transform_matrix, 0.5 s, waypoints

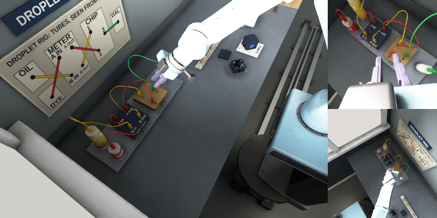R 624 295 1024, 46 49 -74, 74 -67 2, 22. Camera 351 620 1545, 32 -41 -85, -84 -54 -6
matrix: 0.486 0.745 0.457 0.624 0.558 -0.667 0.494 0.295 0.673 0.015 -0.740 1.024; gripper: 0.022

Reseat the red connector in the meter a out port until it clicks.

matrix: 0.491 0.741 0.458 0.622 0.552 -0.671 0.494 0.288 0.673 0.010 -0.739 1.028
